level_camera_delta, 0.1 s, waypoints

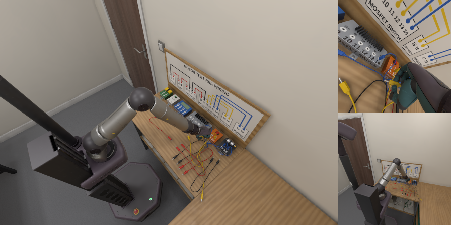R 165 953 485, 13 97 -21, 85 -1 52, 2, tips 17 34 106, 19 57 108, 7 46 62, -10 43 55, -22 42 50. Base. Camera 1862, -6 80 60, 100 7 0

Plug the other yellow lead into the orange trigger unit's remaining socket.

R521493509479453480498t502513494i503488493m500500500r500500500l500500500 B500500500
